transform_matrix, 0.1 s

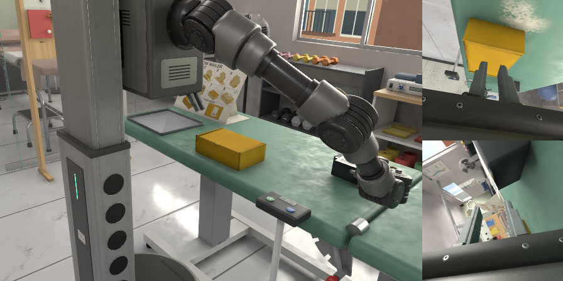R 539 -476 98, 63 76 -17, -26 -1 -97, 36. L 428 161 158, 1 -64 -77, 100 2 0, 18. Base. Camera -526 -882 564, 66 66 -36, 72 -69 5
right matrix: 0.737 -0.256 0.625 0.539 -0.649 -0.008 0.761 -0.476 -0.190 -0.967 -0.173 0.098; gripper: 0.036
left matrix: -0.010 1.000 0.014 0.428 0.770 0.017 -0.637 0.161 -0.637 0.004 -0.770 0.158; gripper: 0.018
base: 0.000 0.000 0.000

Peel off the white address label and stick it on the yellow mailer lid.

right matrix: 0.728 -0.261 0.634 0.552 -0.656 0.001 0.754 -0.468 -0.197 -0.965 -0.171 0.089
left matrix: -0.010 1.000 0.013 0.428 0.770 0.016 -0.638 0.161 -0.639 0.003 -0.770 0.158
